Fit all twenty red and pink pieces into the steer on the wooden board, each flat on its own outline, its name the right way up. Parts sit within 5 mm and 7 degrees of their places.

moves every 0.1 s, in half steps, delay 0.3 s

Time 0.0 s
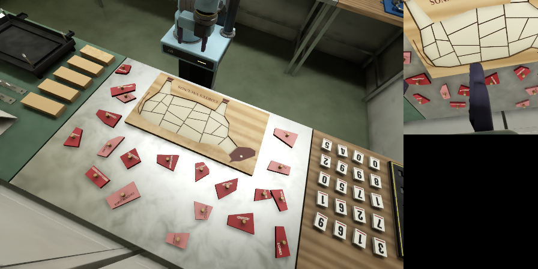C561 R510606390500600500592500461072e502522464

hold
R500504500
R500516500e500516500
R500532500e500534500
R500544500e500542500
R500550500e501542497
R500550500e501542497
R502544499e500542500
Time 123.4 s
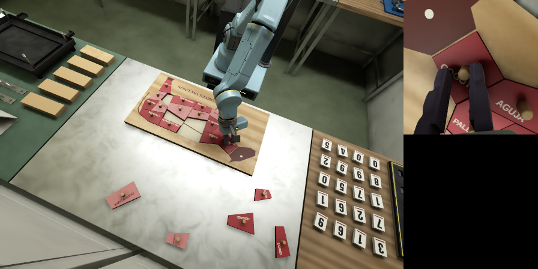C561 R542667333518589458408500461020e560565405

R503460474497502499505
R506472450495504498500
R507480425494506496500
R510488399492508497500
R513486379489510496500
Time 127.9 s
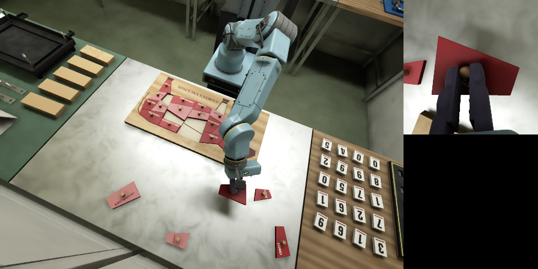C561 R539653286511576436401500484009e564583388

R453502611500508500500
R452504609501508502500
R453508611503510501500
R454510608502510499500
R450512610500508500500e481472547
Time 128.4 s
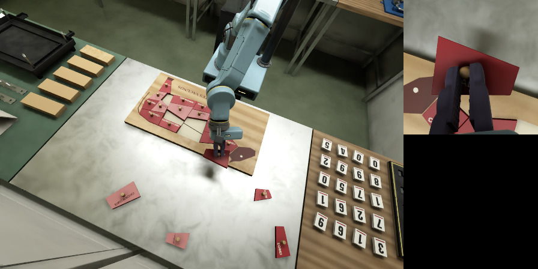C561 R527652317506576436400500492009e555564407

R455512601500508500500
R465512582502506499500
R474516560502504499500
R481522539500504500500
R490528521
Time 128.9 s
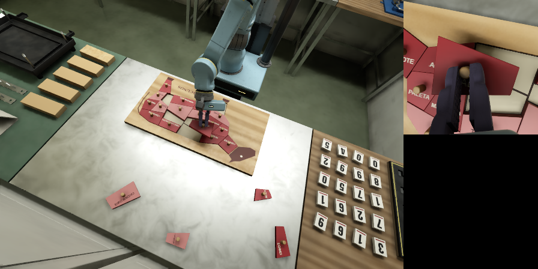C561 R514654347500576435400500500009e549555421

R495530507
R498522501
R500512500
hold
hold
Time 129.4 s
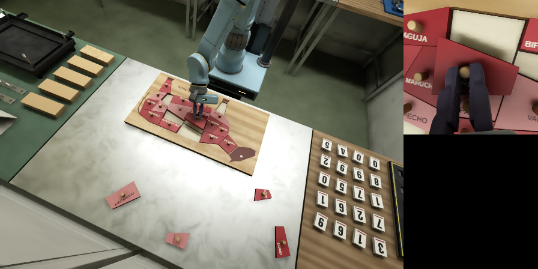C561 R510660357499577436400500502009e547555420

R499502498
R499504494
R498508492500498500500
R500512496
R500516500
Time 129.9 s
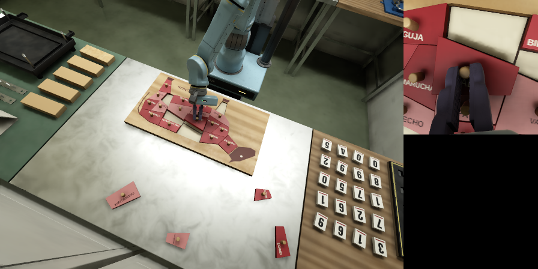C561 R510662357499577436400500502009e546556419

R501516502
R501514502
R501510502
hold
R500502500
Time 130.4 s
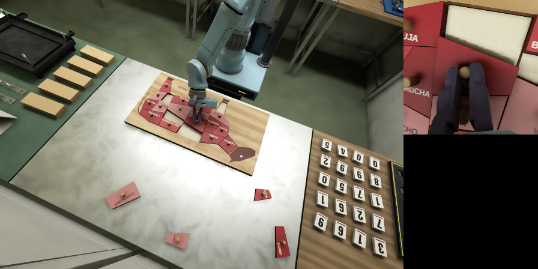C561 R509666356499577436400500502009e546558415

hold
hold
R500502500500498500510
hold
hold
hold
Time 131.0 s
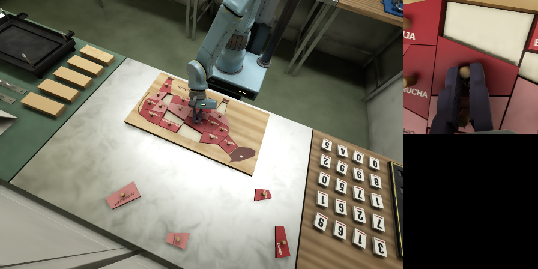C561 R510667356499576435400501502010e546559414

hold
hold
R498476501
R496454497
R496450491500502500500
R495462476498502501506
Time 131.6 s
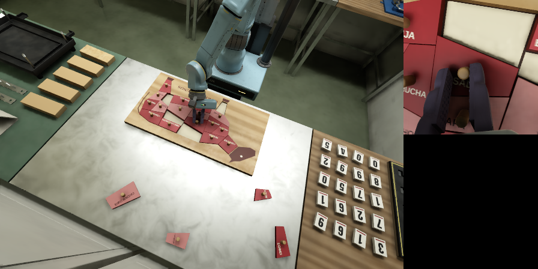C561 R510667356500577436400501501020e545559414

R494472452494502501500
R492484430491504500500
R489490407488504499500
R484488389485506501500
R484490378483506502500
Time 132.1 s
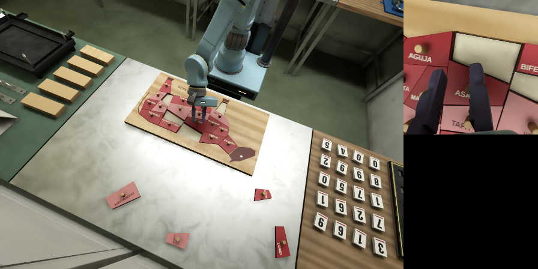C561 R508656348499574433400500503026e546556420

R484492378483506502500
R482494379483506502500
R483496381483506502500
R484498378483506502500
R484502378483506502500
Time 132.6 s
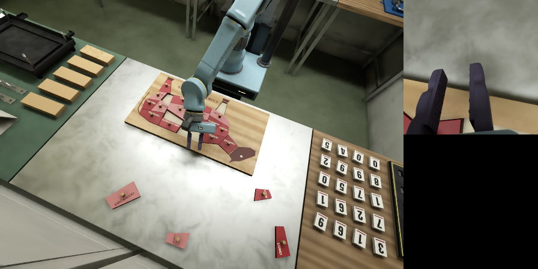C561 R504653317494565424400501508026e546566405

R482504379481506503500
R481506382482506505500
R482512388484506504500
R483514390484506504500
R485520404486506503500
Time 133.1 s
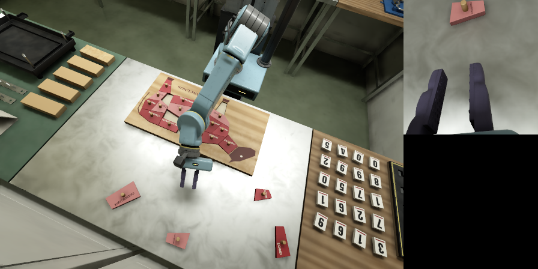C561 R500653284489552415401501513026e544584388

R485524418487504502500
R489528438490502503500
R491530460494502501500
R495522478496502502500
R495510489
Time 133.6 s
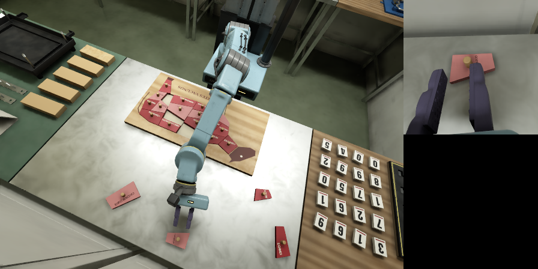C561 R496659258484541410402500518026e537611376

R498502496498500501500
hold
hold
hold
R502510495
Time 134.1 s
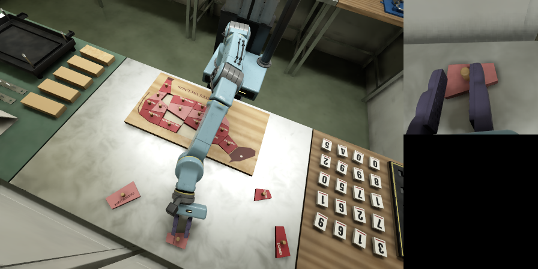C561 R495662254483539410402500519026e535623373

R502520490
R502524486
R501522484
R502520490
R503514496500500500474
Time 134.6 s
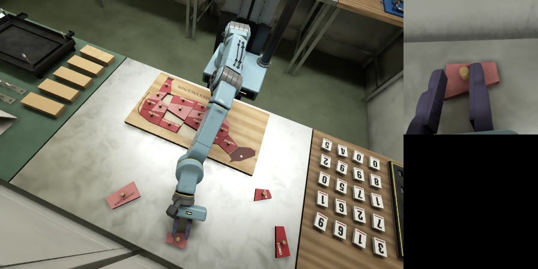C561 R495665252483539410402500519026e534626372

hold
hold
hold
hold
hold
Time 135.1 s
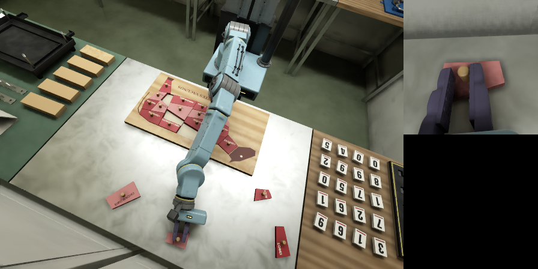C561 R496669250483539410402500519012e534634371

hold
hold
R500476500
R501454502500498500500
R504442509500494500500
R505450518502488499500
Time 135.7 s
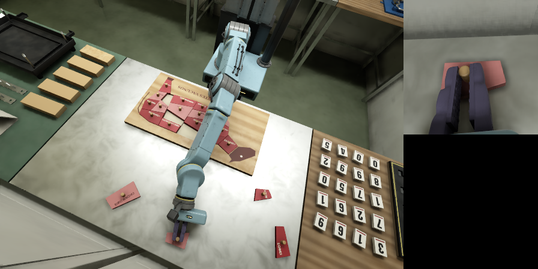C561 R496669250483539410402500519010e534634371

R507460528502482499500
R511476535500476500500e484430522
R515484539500472500500
R520492557500460500500
R527502576502448499500
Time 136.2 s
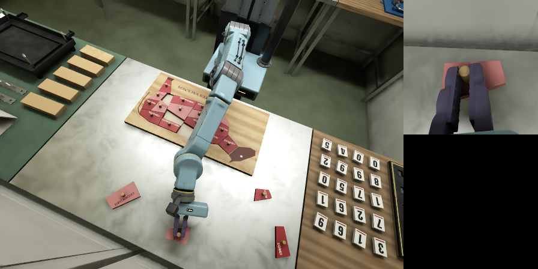C561 R497656254490540409401500510010e533619374

R526510583502444499500
R525520577499448498500
R520528562499460498500
R513530538502474499500
R506530521502484499500
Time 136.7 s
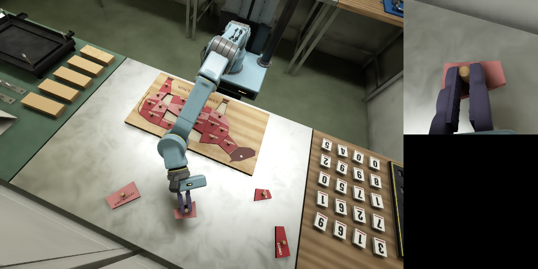C561 R502655271526539412404499472010e525603382

R502534508
R499526503
R500514500
hold
R500500500
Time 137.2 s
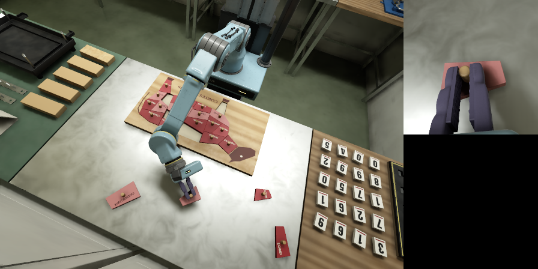C561 R506662281545539420413500451010e519605384

hold
hold
R500510500
R500520500
R500522500
R500518500
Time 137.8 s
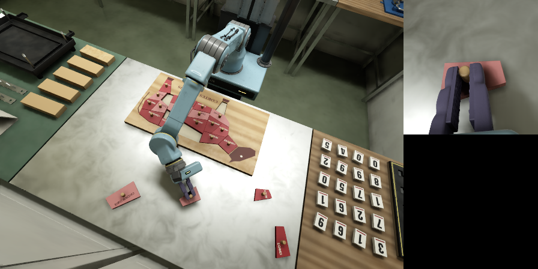C561 R506664281545539420413500451010e519606384

R500512500
R500506500
R500502500
hold
hold
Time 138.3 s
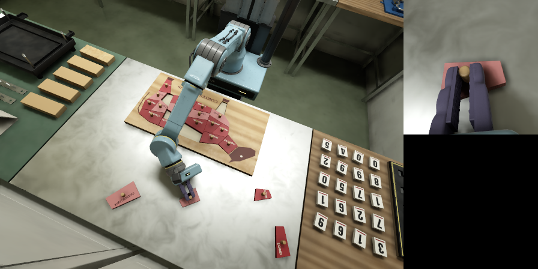C561 R505669281545539420413500451010e518609383

R500500500501500502510
hold
hold
R500500500
hold
hold
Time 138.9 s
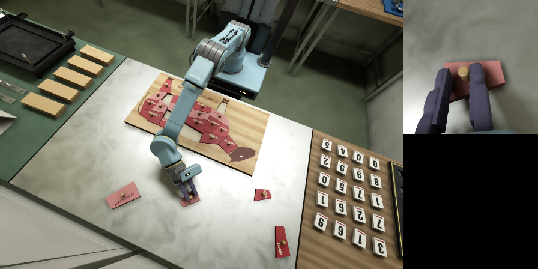C561 R505669281545540420413500451020e518609383

R497478499
R499454498
R509442496
R521448489500502500506
R544458480503506501500
R567472473504510503500
R593480462505514502500
